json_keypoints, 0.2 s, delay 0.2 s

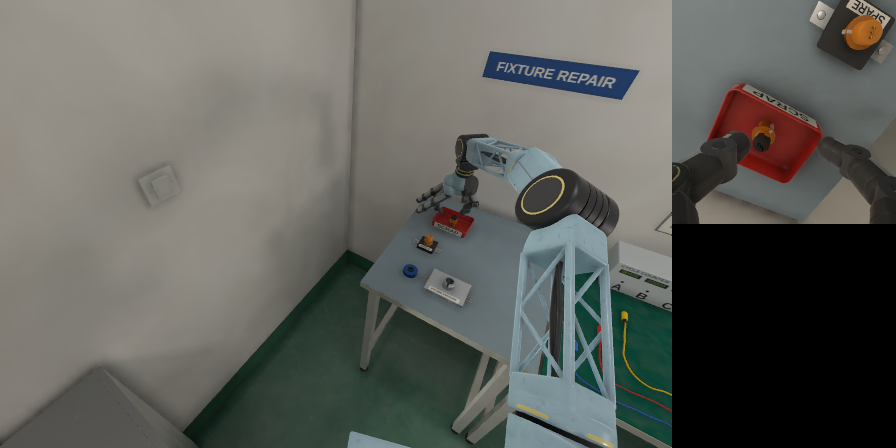R 989 -2 111, 9 -3 -100, -5 100 -3, 61, tips 0 -43 176, 30 124 157, 0 41 178, -30 123 158. Camera 22 223 838, 72 17 -67, 23 -97 0
{"arm": {"points": [978.1, 1.6, 230.4, 991.2, -42.0, 112.2, 987.4, 38.8, 109.7], "thumb": [0.0, -43.0, 175.8], "index": [30.3, 124.4, 157.3], "middle": [0.0, 41.2, 177.9], "ring": [-30.3, 123.4, 158.3]}}

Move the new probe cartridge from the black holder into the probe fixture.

{"arm": {"points": [914.2, 53.2, 229.9, 948.2, 25.9, 110.9, 885.5, 78.6, 109.1], "thumb": [0.0, -43.2, 175.8], "index": [30.3, 124.3, 156.4], "ring": [-30.3, 124.2, 157.5]}}
